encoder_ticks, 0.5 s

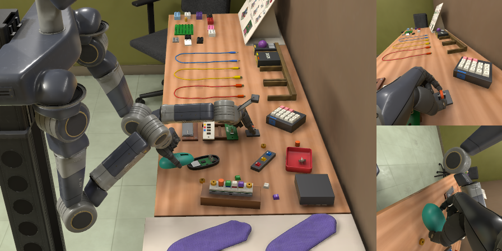R joints -48 4 20 121 30 -90 -84, 338 36 85, 49 15 -86, -35 94 -4, 31, tips 16 15 124, 15 78 125, 7 45 63, -10 43 56, -22 42 51. L joints 1 29 -13 71 -45 -84 117, 604 301 28, 53 15 -83, 12 -99 -10, 10, tips 15 -29 125, 15 -64 126, 7 -44 74, -10 -41 66, -21 -39 59. Torso joints 549. Base. Camera 401 -1336 1062, -1 85 -53, 100 0 -2
1499,2090,2278,3424,2392,1020,1087,31,16,15,124,15,78,125,7,45,63,-10,43,56,-22,42,51,2060,2373,1899,2853,1540,1097,3379,10,15,-29,125,15,-64,126,7,-44,74,-10,-41,66,-21,-39,59,549,0,0,2048

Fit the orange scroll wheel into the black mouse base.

1500,2090,2278,3424,2392,1020,1087,16,16,33,121,17,60,122,7,45,62,-10,43,55,-21,41,51,2060,2375,1900,2861,1541,1090,3371,0,16,-40,121,17,-54,122,7,-44,69,-10,-41,61,-20,-39,56,549,0,0,2048
